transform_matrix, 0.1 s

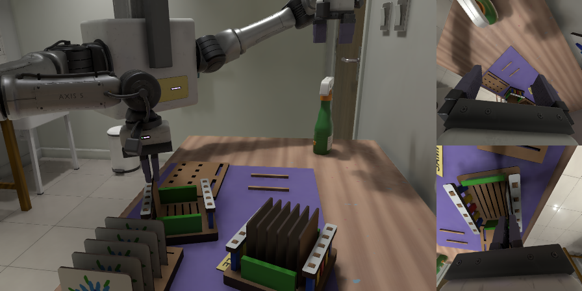R 405 -227 135, 3 5 -100, -51 -86 -5, 6. L 450 340 378, 0 0 -100, 95 -31 0, 94. Base. Camera 991 -546 413, -72 61 -32, 66 75 -3
right matrix: 0.861 -0.508 0.028 0.405 -0.509 -0.860 0.047 -0.227 0.000 -0.054 -0.999 0.135; gripper: 0.006
left matrix: 0.310 0.951 0.002 0.450 0.951 -0.310 0.002 0.340 0.003 0.001 -1.000 0.378; gripper: 0.094
base: 0.000 0.000 0.000

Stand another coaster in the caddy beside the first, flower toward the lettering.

right matrix: 0.933 -0.358 0.020 0.419 -0.359 -0.932 0.042 -0.240 0.004 -0.047 -0.999 0.141; gripper: 0.018
